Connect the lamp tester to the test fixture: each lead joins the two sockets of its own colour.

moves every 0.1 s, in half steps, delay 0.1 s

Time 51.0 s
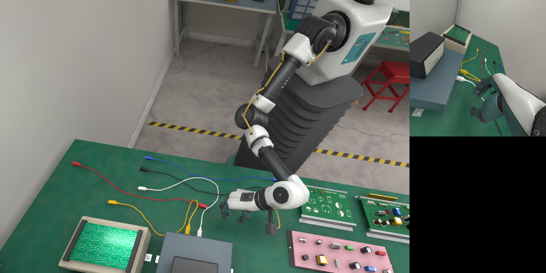C552 R534681308493598483408500539028t515526625i524568625m506568625r490540566l479539559e552641386

B491487500
B487482501
B484477501
B480473500
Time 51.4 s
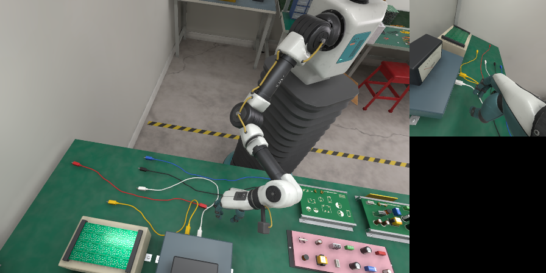C552 R526681309493598484408500539028t515526625i524568625m506568625r490540566l479539559e544640387

B478469500
B477467501
B476466501
R502496502 B476466500
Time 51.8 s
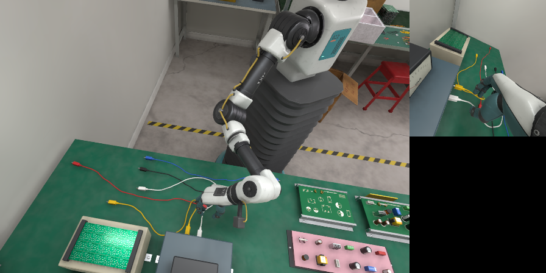C552 R510681312493598483408500539028t515526625i524568625m506568625r490540566l479539559e528641390

B476466500
B477467501
B478470501
B481474501
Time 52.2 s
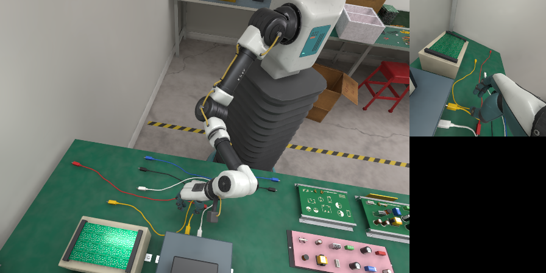C552 R494681315493598483408500539028t515526625i524568625m506568625r490540566l479539559e512641393

B485478500
B488483500
B492489500
B496494500
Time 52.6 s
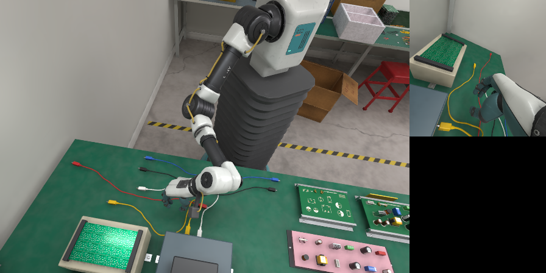C552 R485681317493598483408500539028t515526625i524568625m506568625r490540566l479539559e504641395

hold
hold
hold
hold
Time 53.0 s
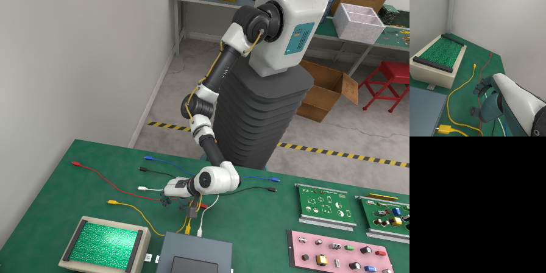C552 R485681317493598483408500539028t515526625i524568625m506568625r490540566l479539559e502641395

hold
hold
hold
hold
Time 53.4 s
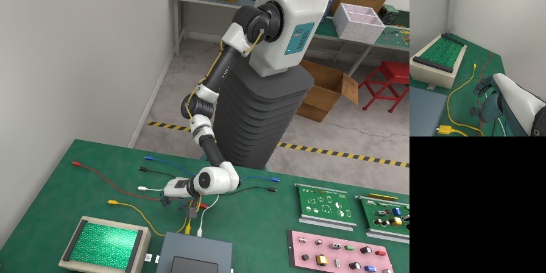C552 R484681317493598483408500539028t515526625i524568625m506568625r490540566l479539559e502641395

R517500491500500498500
R533510480499500494500
R553530466498500488500
R561550458499500486500
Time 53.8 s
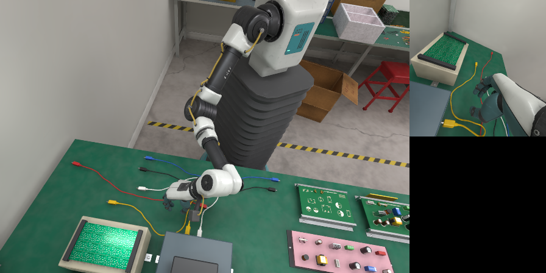C552 R489684313497598483408504539028t515526625i524568625m506568625r490540566l479539559e508642392

R551558460499500486500
R535558467498500490500
R514548479
R506538487
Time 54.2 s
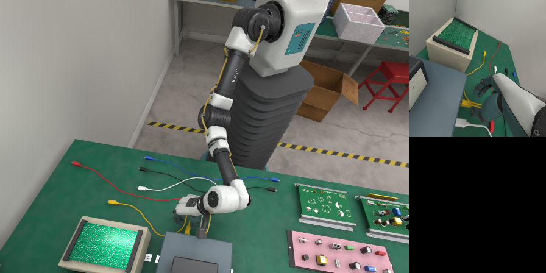C552 R497696306504598482408510539028t515526625i524568625m506568625r490540566l479539559e519643386

R501522494
R502514500500498498500
hold
hold
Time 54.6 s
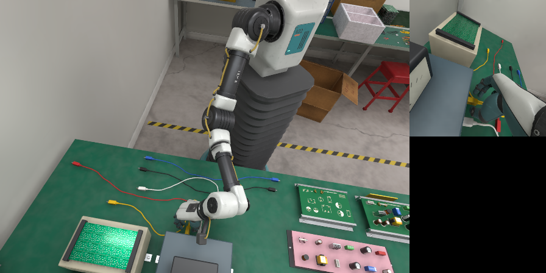C552 R497700305505598482408511538028t515526625i524568625m506568625r490540566l479539559e521643385

R500496502
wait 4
R500494502
hold
hold
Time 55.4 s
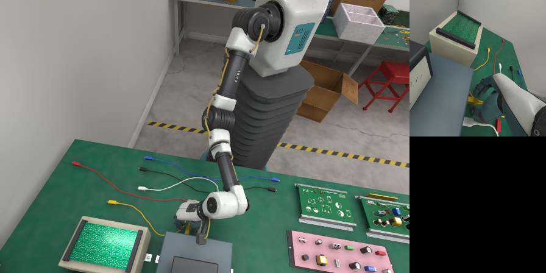C552 R497699305505598482408511538028t515526625i524568625m506568625r490540566l479539559e521643385

hold
R501496504t500506500i500495500m500496500
hold
Rt500506500i500495500m500496500
Rt500505500i500495500m500495500
Rt500505500i500495500
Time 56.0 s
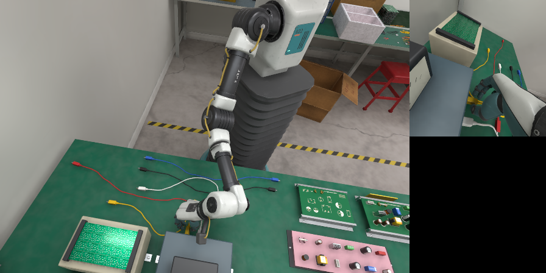C552 R497699305505598482408511538018t515531625i524564625m506565625r490540566l479539559e521643385

Rt500503500i500495500m500495500
Rt500500499i500495500m500495500
Rt501511496i499496498m500496498r500500499
Rt504531486i497487494m499488493r500500497l500500498
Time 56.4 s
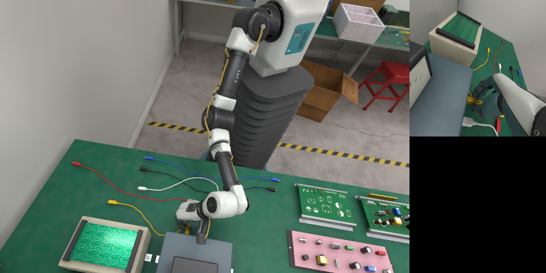C552 R497699305505598482408511538012t515532625i524558626m506560626r490540566l479539559e521643385

R502496502500502500500t507546473i496480489m499481488
R504496497500506500500t508548469i495476487m498479487r500500497l501500497
R503498493500510502500m500479488r500500497
R501496494500508502500i499475488l501501498
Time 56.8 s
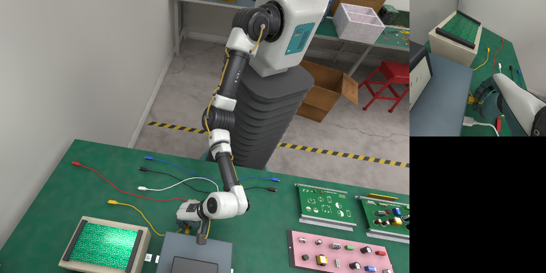C552 R497700305504598483409511540005t512538623i522559625m504558624r490540563l479539557e522643383

R502494491i495474488r500500497l500500498
Rt509543472i494475488l500500498
Rt509541475i495476489m499478488r500500497l500500498
Rt509538478i495477490m499479489l500501498
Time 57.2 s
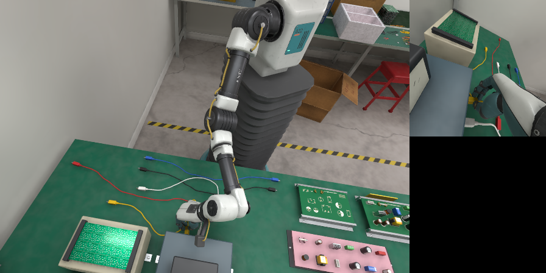C552 R497700305503599483410510543004t512540622i524559626m506560625r490540560l479540554e523642382

R504492491498504498500t508534482i496479491m499481491r500501497l500501498
R506496487500512500500t508528485i497484493m501481490l500501498
R505496483502518500500t508522490i495488495m503484492l500501498
R508494476502516500500t500477510i500509504m504503502r500499509l501498507
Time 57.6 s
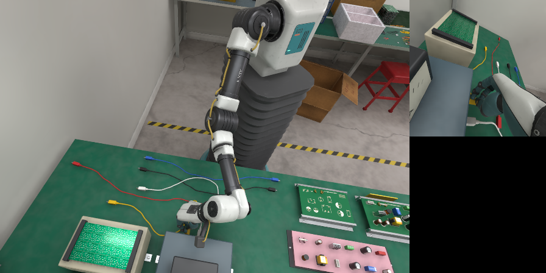C552 R497699303503598483412511547000t516563612i524545621m504548620r490541557l478541552e526639378

R504494489504514499500
R504494497504510499500
R504492501502510500500i501506502r500500502l500500502
R503494504502508500500r500501500l500500501
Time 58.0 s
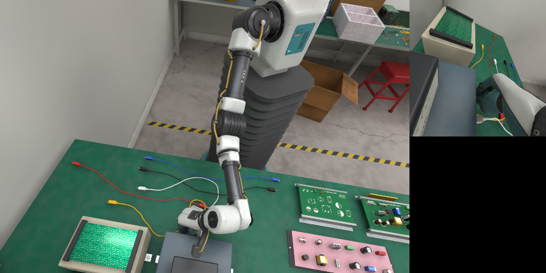C552 R498699300502599485417510555000t516561614i524550624m505550622r490540566l479539559e530635373

R501494508500502500500
R499498518498490500500
R498500521496486501500t498476511i501506501
Rm500507503
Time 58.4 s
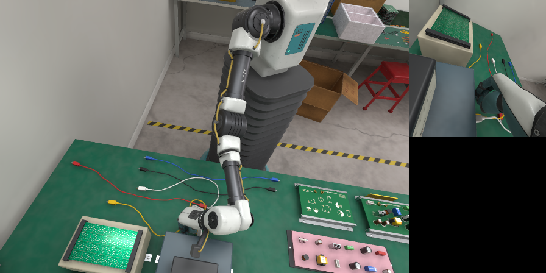C552 R498699302502599485416510554000t516561614i524550624m505550622r490540566l479539560e527638377

Rt497475511i502507501
Ri502507501
R502496502m501508502
R503494506t497470509i502511502m500513502
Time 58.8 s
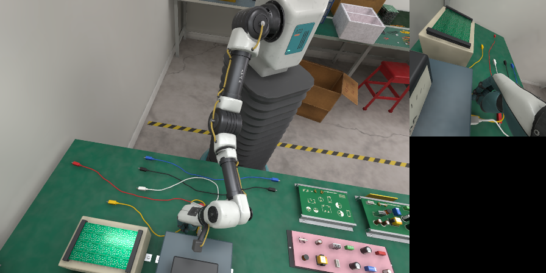C552 R498699303502599484415510552000t516560616i524551622m505550623r490541566l479539560e527639377

R503490518t496463509i504519503m500520503
R500484531t496463508i504519503
R483476548500496500500i502513502
R465468562500492500500i499504500m501503500
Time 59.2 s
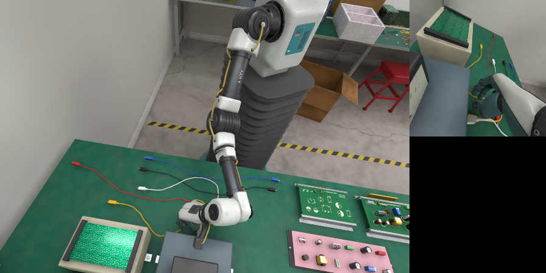C552 R498698306502599484415510552026t513528624i528568625m505568625r490541566l479539560e522642383

R442464572500490500500t501498500i497500500
R430464570500488500500t501500500
R435468557500488500500t501501500m500499500
R451474542500490500500t501501500i499499500
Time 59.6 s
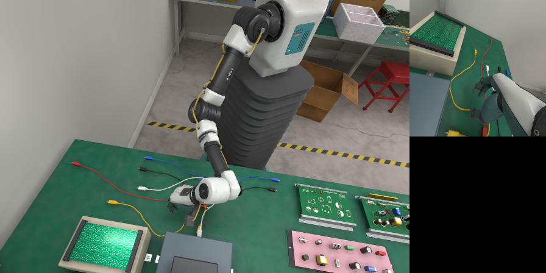C552 R487692319503599484412510546031t513524624i525569625m506570625r490541566l479539560e500641398

R476484523m500499500
Rt501501500
Ri499500500
Rt501501500i499500500
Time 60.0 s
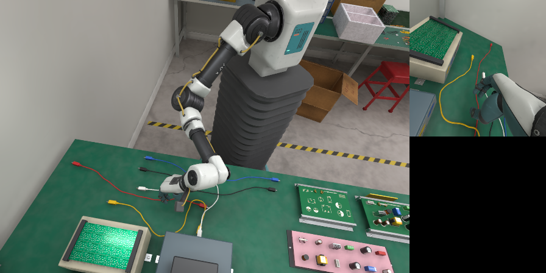C552 R482689324504599484410510543029t514525624i525569625m506569625r490541566l479539560e493637401

hold
hold
hold
Rt500496501i499505502m500496498
Rt500485502i497517503m499483486
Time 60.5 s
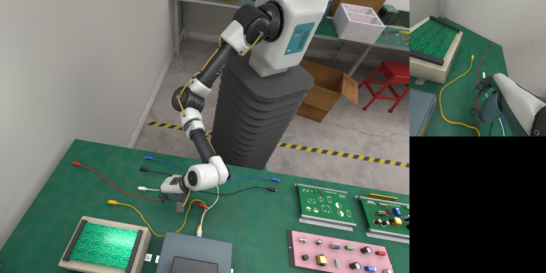C552 R482689323504599484410510543029t515525624i524569625m506569625r490541566l479539560e493637401

Rt500472501i496529501m499476469
Rt501468498i495530497m500481458
Rt501476497i494520496m501491465
Ri495509497m501498482
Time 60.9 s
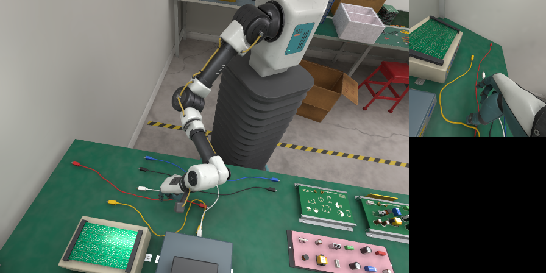C552 R482689323504599484410510543061t515496625i519600626m505544588r490541566l479539560e493637401

Rm501499494
Rm500500496
R502496502500498500500t500505501i500495501
R505496503500492500500t500516501i500489501
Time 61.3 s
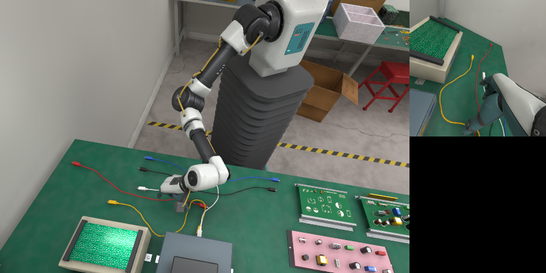C552 R482689323504599484410510543071t515488623i515605624m506543575r490541566l479539560e493637401

R509496506498484502500i500488501
R514498510499472504500t500512500i500487500
R519498513497464507500t500511500i500487500
R521498512498458509500t500514500i500487500
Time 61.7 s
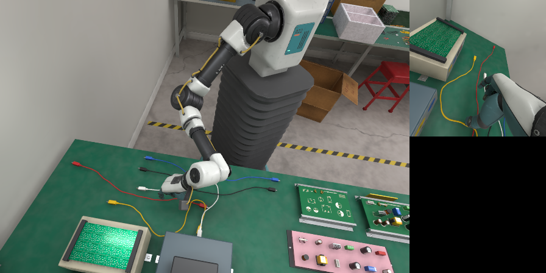C552 R484689324504599484406509534049t516504624i515592625m506543574r490541566l479539560e492637403

R523498512498456509500t500514500i500487500
R523498512497456507500t500511500i500487500
R523498512497458507500t500509500i500488500
R521498512497458507500t500508500i500489500
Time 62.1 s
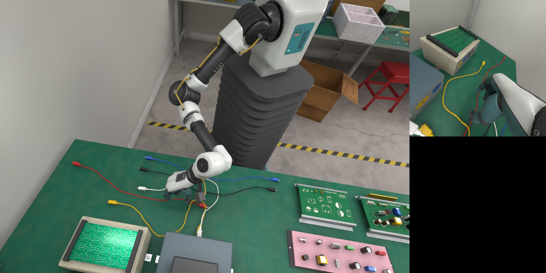C552 R488690327504599484400504502024t515520624i515574625m506543574r490541566l479539560e488637413

R523498512497458507500t500509500i500490500
R521498512497456507500t500505500i500496500
R521498512497456507500t500504500i500496500
R521502512497456507500t500504499i500496499
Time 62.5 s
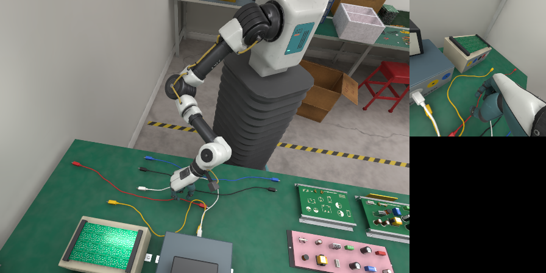C552 R492690329504599483404499473011t515528625i516564625m506543574r490541566l479539560e483635420

R522506510495458507500t502519494i503480493m500500498r500500498l500501498
R522510510495458507500t500508498i501492498m501500500r499500500l500500499
R523512512497458507500t502520493i503482493m500500498r500500498l500501498
R523512512497456507500t499492503i498511504m500500502r500500501l500500501
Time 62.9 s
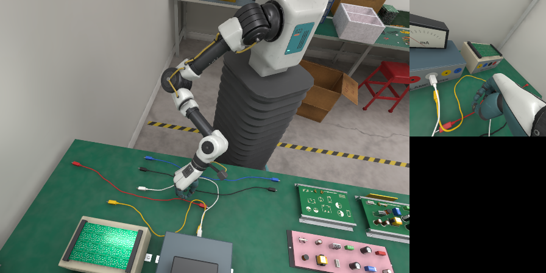C552 R496691331504598482416494447000t516539622i517552622m506543573r490540565l479539558e480632426

R523512512497456507500
R522512510497458507500
R522514510497458507500
R522514510497458507500
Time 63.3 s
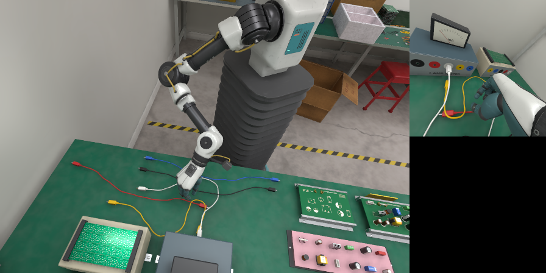C552 R500694333504598482435489425005t515532624i515561626m506543575r490541566l479539559e477629430

R521514512498456509500
R520514510497458507500
R518518509497460507500
R513524506497468505500
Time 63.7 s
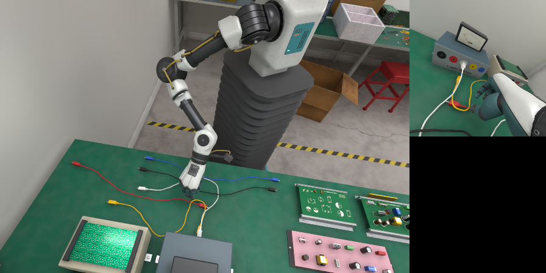C552 R504698335505598482459485410006t515531625i515562626m506543575r490541566l479539559e475626434

R509526502499478504500
R506516501498488502500
hold
hold
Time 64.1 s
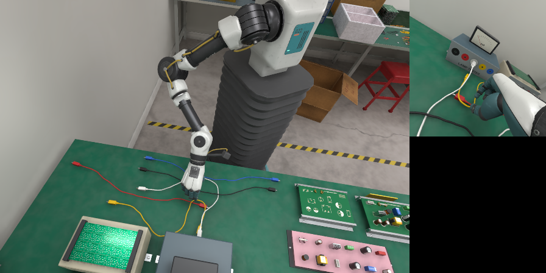C552 R505702336505598481472483405006t515531625i515562626m506543575r490541566l479539559e477628435

R502498500
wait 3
R504500497
hold
hold
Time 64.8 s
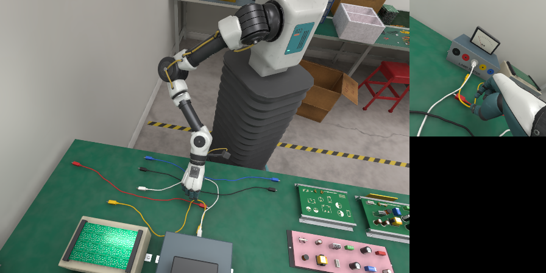C552 R505702336505598481473483405006t515531625i515562626m506543575r490541566l479539559e478629435

hold
R502512500
R502528500
R502538500
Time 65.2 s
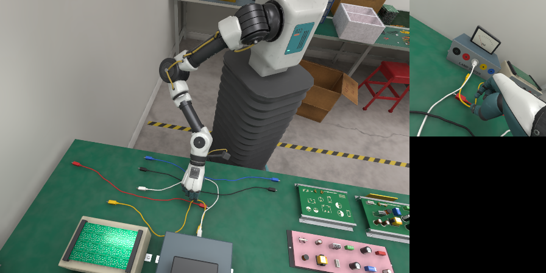C552 R505705336505598481473483405006t515531625i515562626m506543575r490541566l479539559e480631436

R504536499
R502530500
R502520500
hold
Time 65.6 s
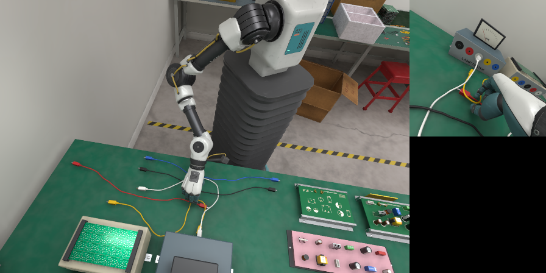C552 R505711336505598481473483405006t515531625i515562626m506543575r490541566l479539559e485637438

hold
hold
Rt500506500i501494500
hold
Rt500506500i501494500
